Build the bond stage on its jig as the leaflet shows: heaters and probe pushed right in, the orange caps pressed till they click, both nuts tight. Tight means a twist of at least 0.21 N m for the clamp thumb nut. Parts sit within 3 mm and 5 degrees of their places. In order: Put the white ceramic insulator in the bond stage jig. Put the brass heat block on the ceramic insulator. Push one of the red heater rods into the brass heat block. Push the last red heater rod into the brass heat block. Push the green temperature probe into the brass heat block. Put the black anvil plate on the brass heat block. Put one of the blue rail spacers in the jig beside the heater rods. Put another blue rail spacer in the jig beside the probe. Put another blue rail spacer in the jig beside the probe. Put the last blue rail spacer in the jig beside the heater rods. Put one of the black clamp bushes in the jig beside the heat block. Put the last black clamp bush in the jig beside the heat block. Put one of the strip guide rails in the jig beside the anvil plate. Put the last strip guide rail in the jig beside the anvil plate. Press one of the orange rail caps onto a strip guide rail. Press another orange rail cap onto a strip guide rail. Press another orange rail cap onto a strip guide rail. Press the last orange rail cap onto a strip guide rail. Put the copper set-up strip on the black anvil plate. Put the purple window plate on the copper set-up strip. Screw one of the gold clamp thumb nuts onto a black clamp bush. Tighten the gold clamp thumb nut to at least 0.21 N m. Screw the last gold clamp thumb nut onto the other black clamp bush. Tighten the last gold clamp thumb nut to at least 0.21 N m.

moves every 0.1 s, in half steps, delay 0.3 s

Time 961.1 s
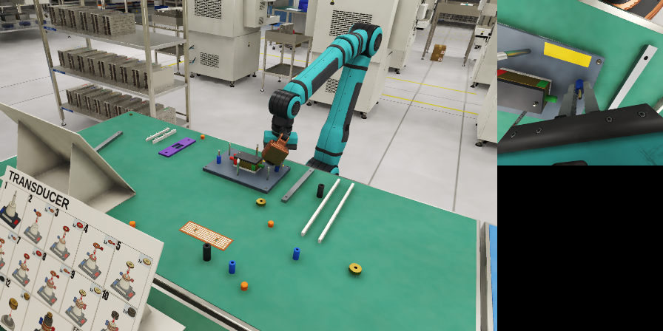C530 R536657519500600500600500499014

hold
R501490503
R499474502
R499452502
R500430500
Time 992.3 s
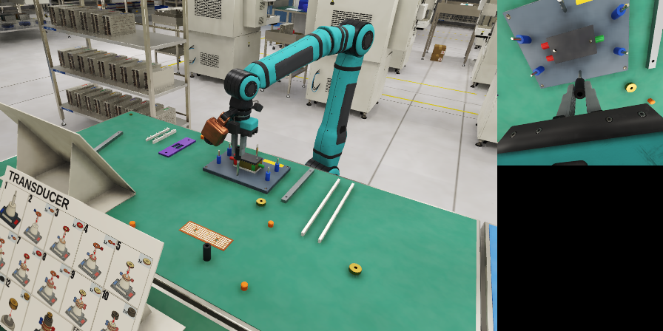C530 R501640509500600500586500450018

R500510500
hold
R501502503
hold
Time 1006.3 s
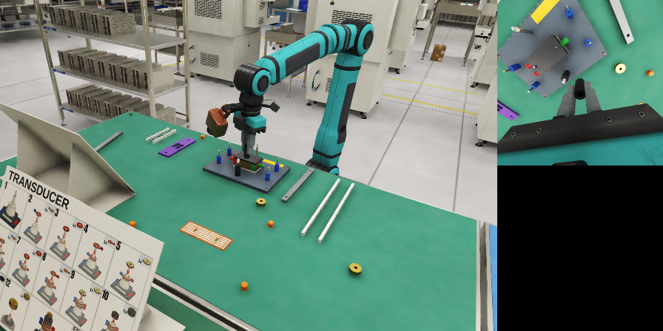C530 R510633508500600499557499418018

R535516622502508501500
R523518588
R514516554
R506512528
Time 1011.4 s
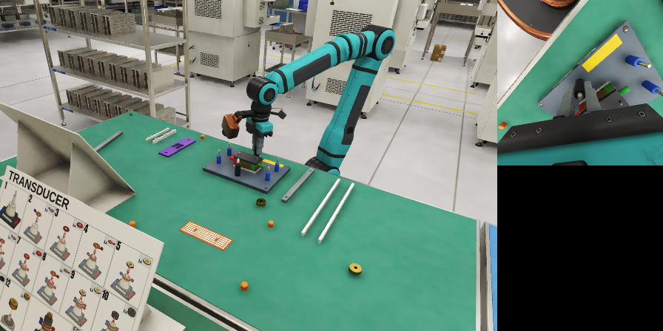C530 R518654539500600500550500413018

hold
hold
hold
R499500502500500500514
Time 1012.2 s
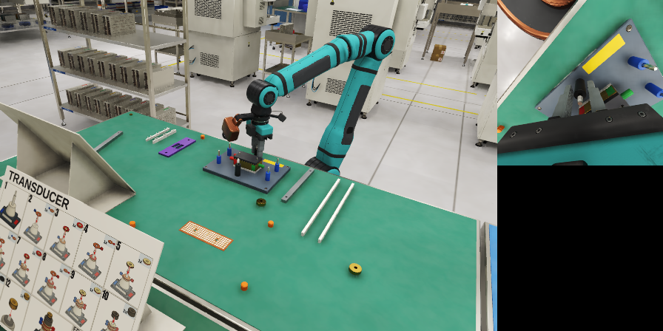C530 R518656539500600500550500413032

R502476501
R502454501
R501426503
R507412499500498500500
R525412490500494500500
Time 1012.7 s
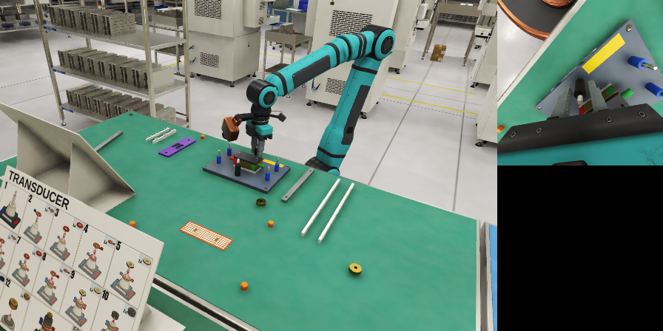C530 R518655539500600500550500413031

R553426475500486500500
R589444455500474500500
R619462441500464500500
R636478433498456499500
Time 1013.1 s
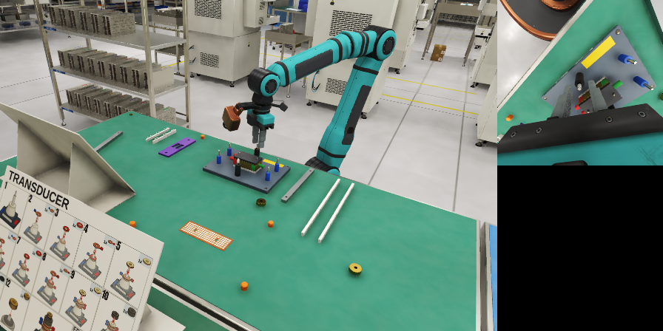C530 R520642538500600500551500414031

R641492432498452499500
R638512433499452497500
R634530433499452497500
R618554442499458497500
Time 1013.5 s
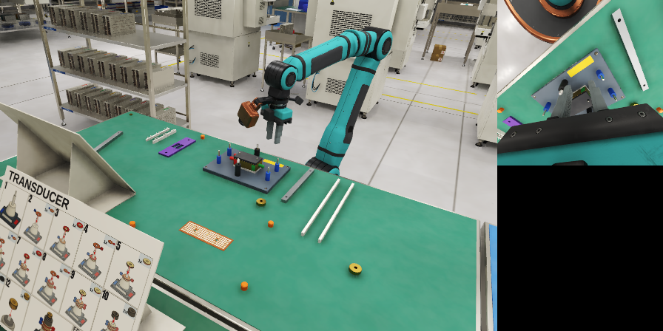C530 R537637529499600501565501424031

R595574453499466497500
R564576469
R538568483499488497500
R520546492
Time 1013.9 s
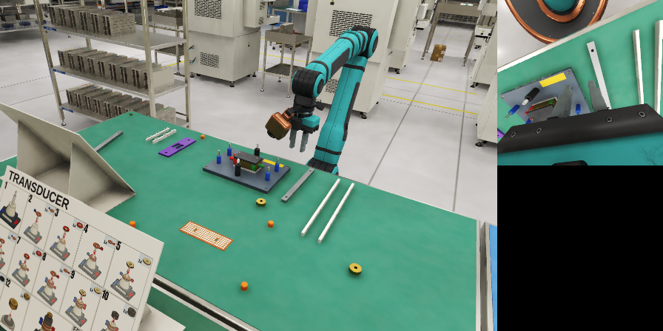C530 R556641519499600501582501442031

R508528497
hold
hold
hold
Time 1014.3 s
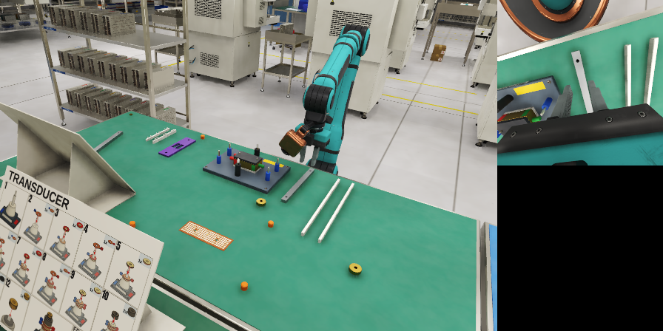C530 R562651516500600501585501448031

hold
hold
R500518500
R500536500
R500552500
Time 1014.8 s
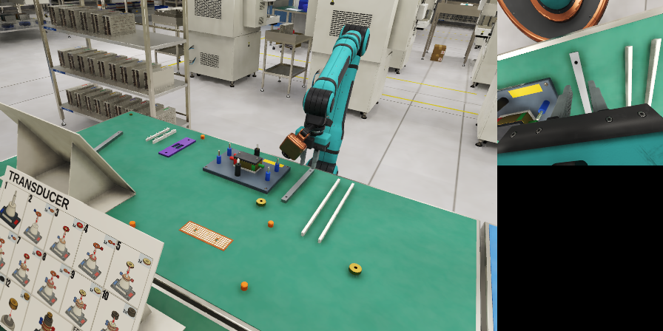C530 R562652516500600500586500448031

R500556500
R502550501
R501540503
R501526503
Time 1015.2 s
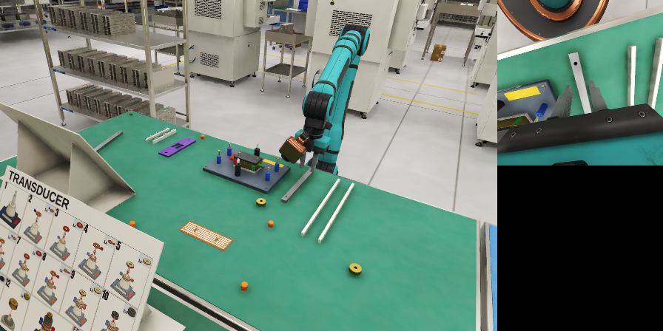C530 R562658516500600500586500448031

hold
hold
hold
hold
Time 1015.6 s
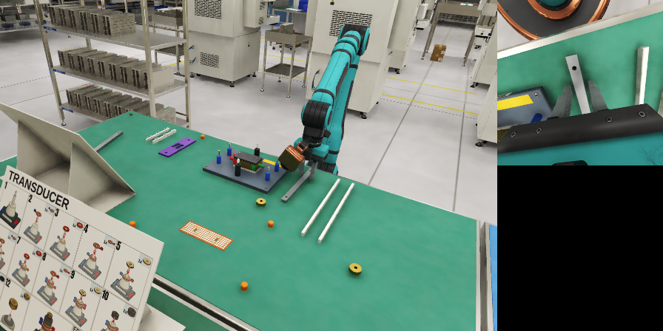C530 R562664516500600501586500448031

R499498502500502500469
hold
hold
hold
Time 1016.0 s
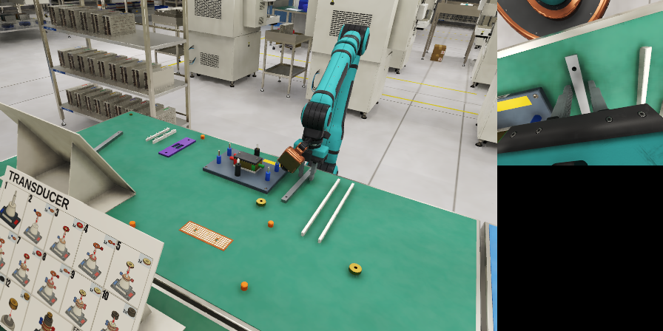C530 R562664516500600500585500448019

R502496501
R502482501
R499462502499508502500
R495428502497530501500
R489398504497556501500
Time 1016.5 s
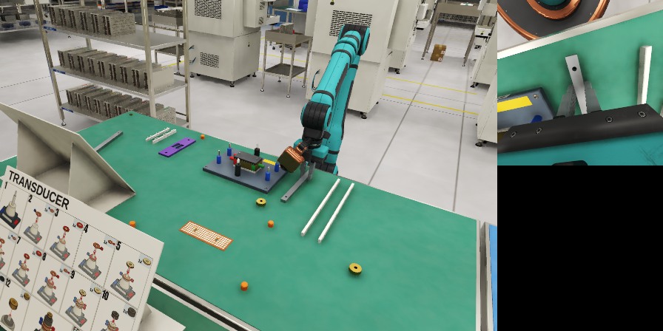C530 R562664516500600501585500447018

R479384507498582499500
R466384510500596500500
R454400513500602500500
R443418516500600500500
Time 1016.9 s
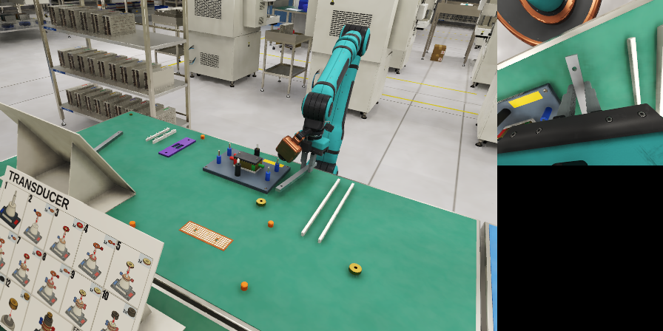C530 R561652516500600500571500430018

R428440518500600500500
R416460521502602501500
R401478524502606501500
R390498528502606501500
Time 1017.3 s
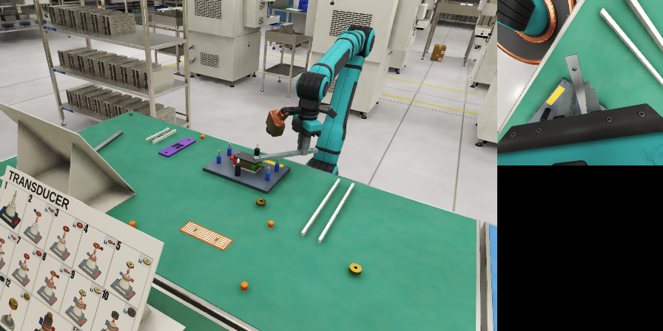C530 R553638518501600499526499404018

R387520529502598501500
R395540528501582503500
R419548520501556503500
R448546514
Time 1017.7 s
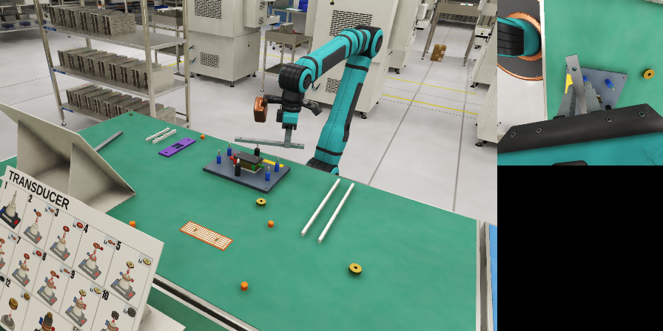C530 R538636522501600499472500404018

R473534509
R490522506
hold
hold
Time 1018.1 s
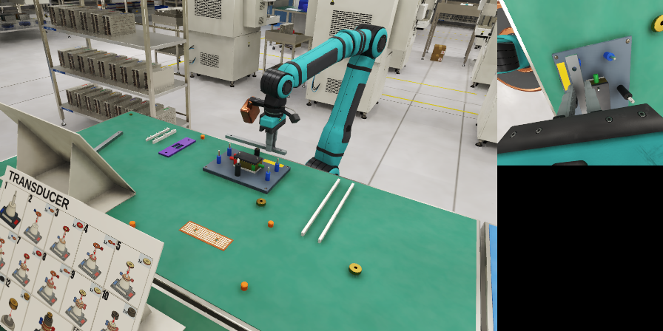C530 R528643524501600500450500413018

hold
hold
hold
R499498502
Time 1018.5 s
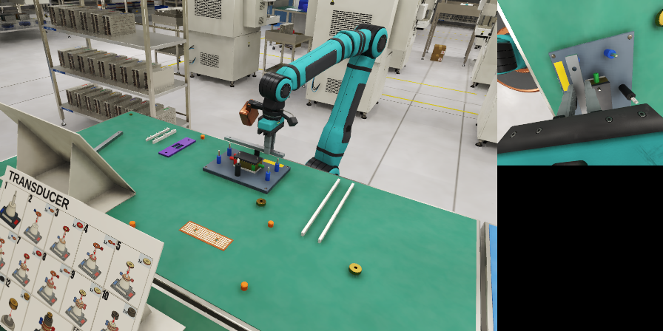C530 R528645524500600500450500414018

R499502502
R499504502
R501508503
R501512503
R501514503
R499514502
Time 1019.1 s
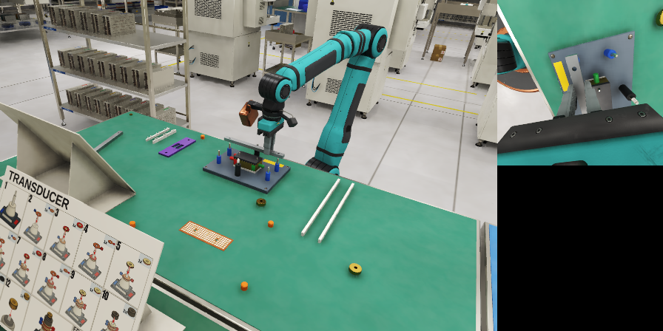C530 R528646524500600500450500413018

R499514502
R499512502
R501514503
R501514503
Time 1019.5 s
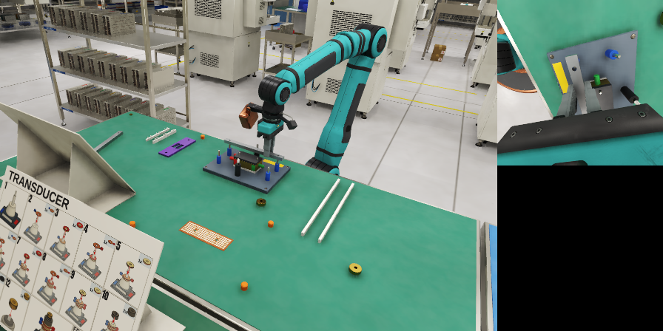C530 R527648524500600500450500413018

R501514503
R502514501
R502514501
R501512503
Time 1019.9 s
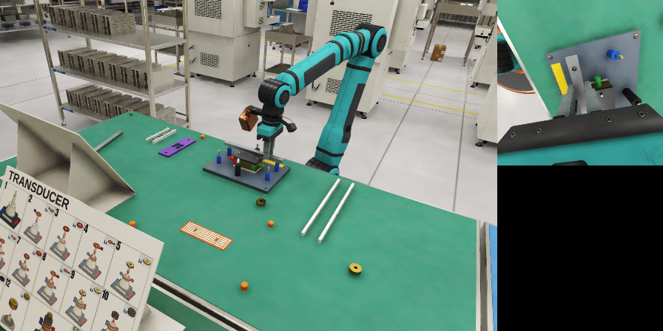C530 R528651524500600500450500413018

hold
R499502502
hold
hold
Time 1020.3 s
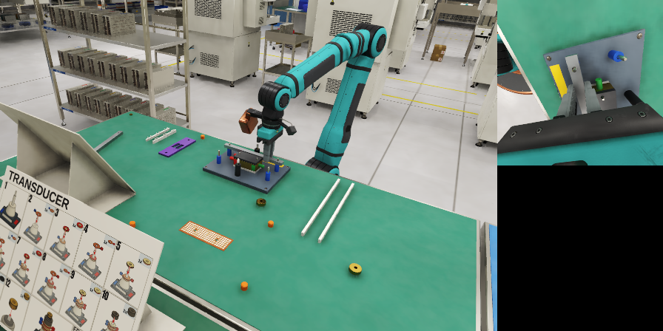C530 R528653524500600500450500413018

R501498503
hold
hold
hold
hold
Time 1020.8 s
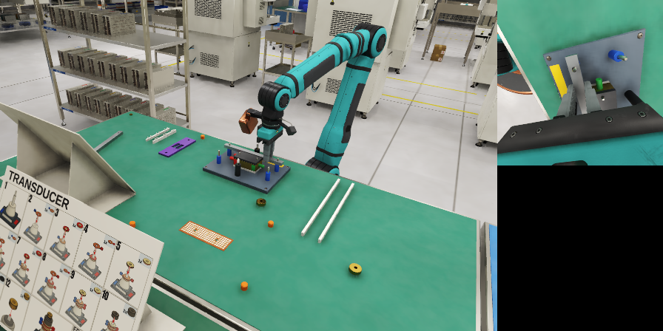C530 R528653524500600500450500414018

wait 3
R501498503500500500515
R501498503500500500514
hold
hold
R500494500
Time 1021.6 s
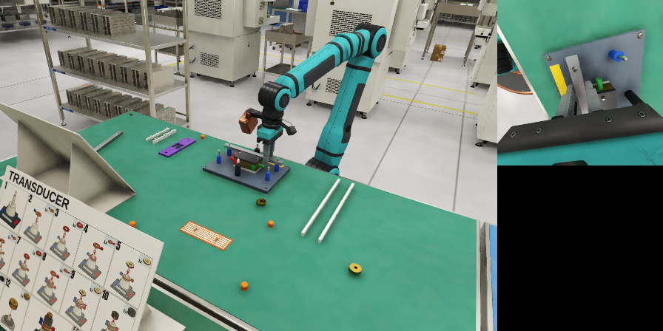C530 R528653525500600500450500414032

R500480500
R497464501
R490446502
R473438505500504500500
R436440508500510500500
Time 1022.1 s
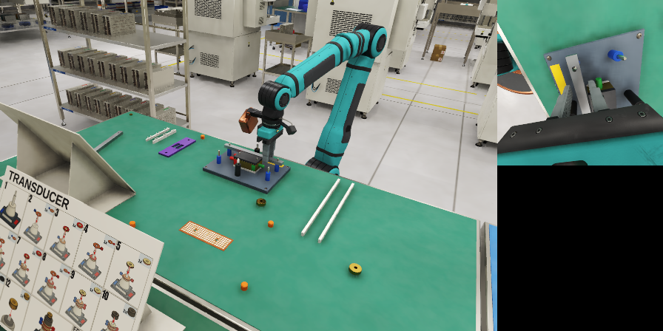C530 R528651524500600500450500414032

R397450514500516500500
R360462517500524500500
R337474522502530501500
R323484524502534501500
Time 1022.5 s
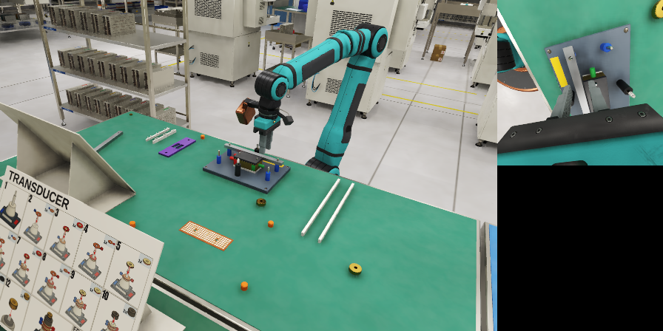C530 R520642525500600500447500415032

R318490526502538501500
R316494525499542502500
R316498525499546502500
R316498525501548503500
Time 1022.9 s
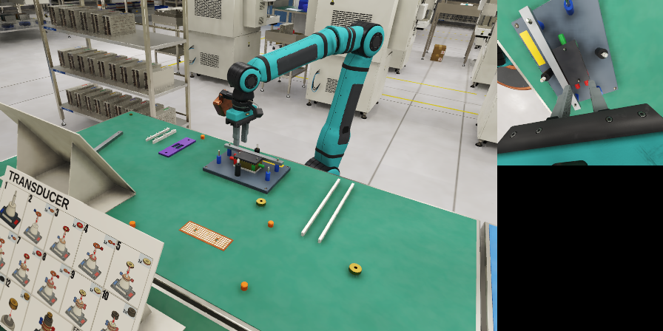C530 R495639528500600500434500425032

R316500525502550501500
R317500523502550501500
R318500524499552502500
R318498524499552502500
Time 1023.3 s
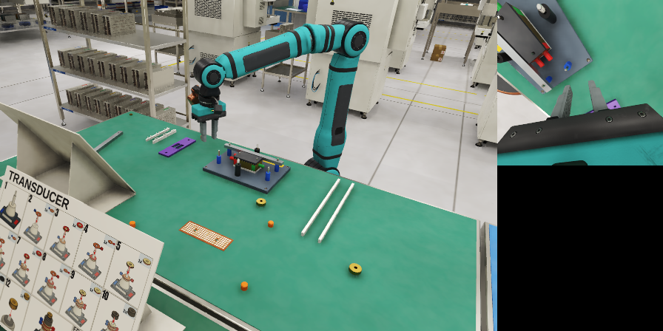C530 R468639531500600500418500443032

R318498524499552502500
R317498523501552503500
R317500523501550503500
R318500524501550503500
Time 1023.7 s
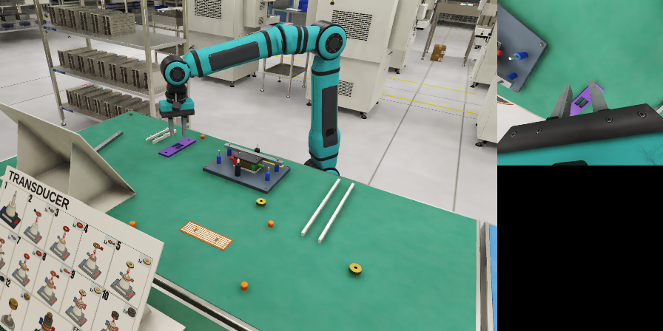C530 R440639535501600500406500467032

R318500524500548500500
R318502524500546500500
R319506522500542500500
R321516523499538502500
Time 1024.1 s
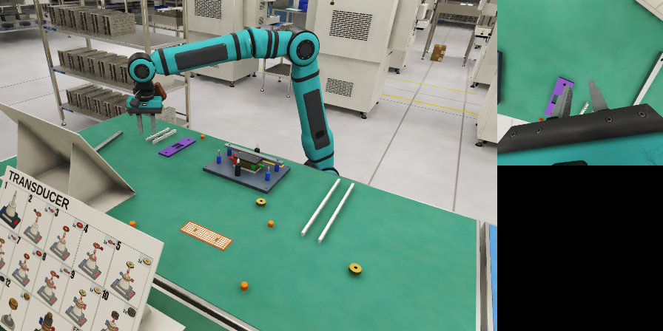C530 R412639538500600500400500493032

R327528521499534502500
R343546520499530502500
R366558518499524502500
R407560512
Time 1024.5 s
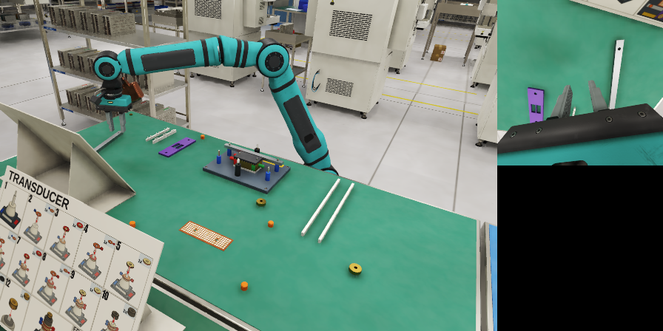C530 R385641541501600500401501514032

R445550508
R476534504
R492520503
hold
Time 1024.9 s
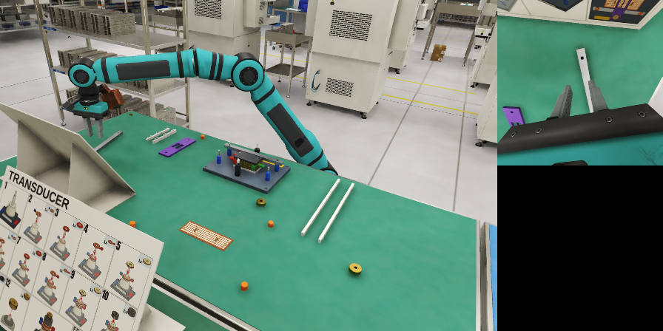C530 R368650543501600500403501524032

R499504502
hold
hold
hold
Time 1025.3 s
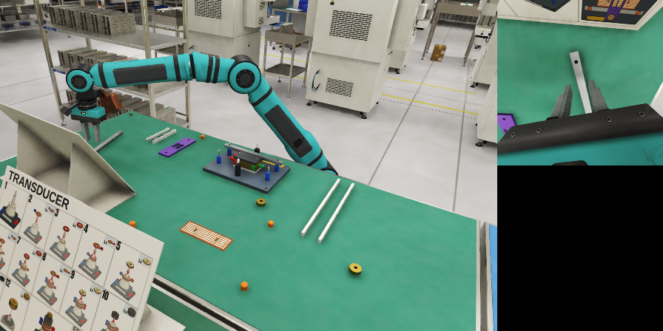C530 R366652543500600500403500524032

hold
hold
R504496502
hold
R504494502
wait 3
R502500501
R502516501
R502534501
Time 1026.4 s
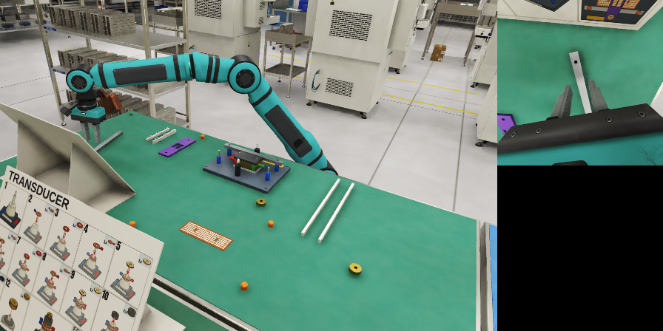C530 R366652543500600500403500524032

R502548501
R502552501
R502546501
R504538502
R504524502
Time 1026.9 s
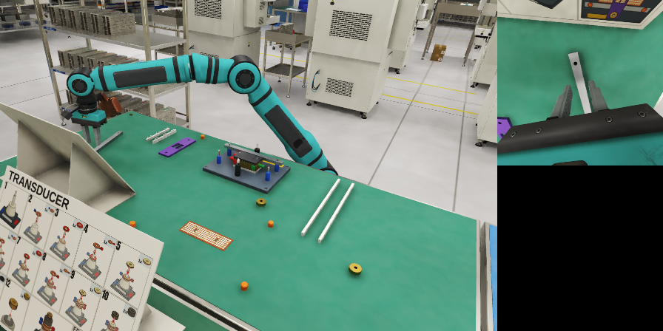C530 R366658543500600500403500524032

hold
hold
R502498501
hold
